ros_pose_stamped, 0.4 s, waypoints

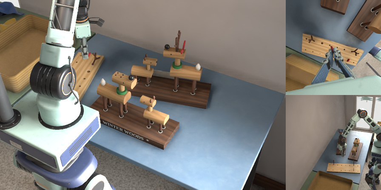R 438 224 188, 2 4 -100, -69 -72 -4, 5. Base. Camera -602 -708 1208, 63 38 -68, 51 -86 -2
pose: {position: {x: 0.4381, y: 0.2239, z: 0.1884}, orientation: {x: -0.927, y: 0.374, z: 0.000, w: 0.024}}
gripper: {position: 0.0047}
base: {forward: 0.0000, left: 0.0000, turn_left: 0.000}

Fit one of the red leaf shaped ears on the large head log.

pose: {position: {x: 0.3877, y: 0.0865, z: 0.2629}, orientation: {x: -0.989, y: 0.150, z: 0.006, w: 0.014}}
gripper: {position: 0.0000}
base: {forward: -0.0001, left: 0.0001, turn_left: 0.000}
